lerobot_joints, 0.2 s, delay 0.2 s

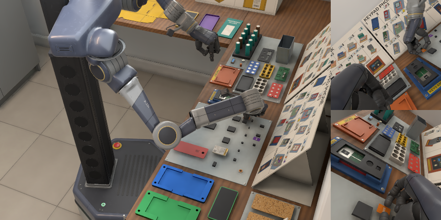R joints 32 54 -59 65 77 -77 -47, 551 -112 766, -13 6 -99, 38 93 0, 3, tips 18 33 107, 19 58 108, 6 44 67, -9 41 60, -21 40 55. L joints 71 70 -103 136 27 -55 51, 409 116 876, 28 -14 -95, -85 42 -32, 0, tips 21 -44 81, 17 -48 125, 6 -44 74, -10 -40 66, -22 -38 59. Torso joints 479. Base. Camera 439 -1351 1992, -11 72 -69, 99 10 -6
{"right_j1.pos": 31.6, "right_j2.pos": 54.4, "right_j3.pos": -59.2, "right_j4.pos": 65.0, "right_j5.pos": 77.2, "right_j6.pos": -77.4, "right_j7.pos": -46.7, "right_grip.pos": 3, "right_thumb_x.pos": 18.0, "right_thumb_y.pos": 32.9, "right_thumb_z.pos": 106.8, "right_index_x.pos": 18.8, "right_index_y.pos": 58.5, "right_index_z.pos": 107.7, "right_middle_x.pos": 6.2, "right_middle_y.pos": 43.6, "right_middle_z.pos": 67.4, "right_ring_x.pos": -9.4, "right_ring_y.pos": 40.9, "right_ring_z.pos": 60.3, "right_little_x.pos": -21.3, "right_little_y.pos": 40.2, "right_little_z.pos": 54.6, "left_j1.pos": 71.2, "left_j2.pos": 69.9, "left_j3.pos": -103.3, "left_j4.pos": 135.8, "left_j5.pos": 26.5, "left_j6.pos": -54.8, "left_j7.pos": 51.1, "left_grip.pos": 0, "left_thumb_x.pos": 21.1, "left_thumb_y.pos": -44.4, "left_thumb_z.pos": 80.6, "left_index_x.pos": 17.1, "left_index_y.pos": -48.2, "left_index_z.pos": 124.7, "left_middle_x.pos": 6.2, "left_middle_y.pos": -43.5, "left_middle_z.pos": 74.4, "left_ring_x.pos": -9.9, "left_ring_y.pos": -40.1, "left_ring_z.pos": 66.0, "left_little_x.pos": -22.4, "left_little_y.pos": -38.4, "left_little_z.pos": 59.4, "t1.pos": 479.1, "forward.pos": 0.0, "left.pos": 0.0, "turn_left.pos": 0.0}

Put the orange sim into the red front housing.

{"right_j1.pos": 31.0, "right_j2.pos": 54.4, "right_j3.pos": -59.1, "right_j4.pos": 71.7, "right_j5.pos": 75.6, "right_j6.pos": -78.7, "right_j7.pos": -39.5, "right_grip.pos": 0, "right_thumb_x.pos": 18.4, "right_thumb_y.pos": 35.9, "right_thumb_z.pos": 104.7, "right_index_x.pos": 19.3, "right_index_y.pos": 54.9, "right_index_z.pos": 106.0, "right_middle_x.pos": 6.2, "right_middle_y.pos": 44.6, "right_middle_z.pos": 66.6, "right_ring_x.pos": -10.5, "right_ring_y.pos": 41.8, "right_ring_z.pos": 58.4, "right_little_x.pos": -21.0, "right_little_y.pos": 40.3, "right_little_z.pos": 54.5, "left_j1.pos": 71.2, "left_j2.pos": 69.9, "left_j3.pos": -103.3, "left_j4.pos": 135.8, "left_j5.pos": 26.5, "left_j6.pos": -54.8, "left_j7.pos": 51.1, "left_grip.pos": 0, "left_thumb_x.pos": 21.1, "left_thumb_y.pos": -44.5, "left_thumb_z.pos": 80.7, "left_index_x.pos": 16.5, "left_index_y.pos": -48.0, "left_index_z.pos": 124.6, "left_middle_x.pos": 6.0, "left_middle_y.pos": -43.4, "left_middle_z.pos": 74.4, "left_ring_x.pos": -9.9, "left_ring_y.pos": -40.2, "left_ring_z.pos": 66.6, "left_little_x.pos": -22.4, "left_little_y.pos": -38.4, "left_little_z.pos": 59.4, "t1.pos": 479.1, "forward.pos": 0.0, "left.pos": 0.0, "turn_left.pos": 0.0}
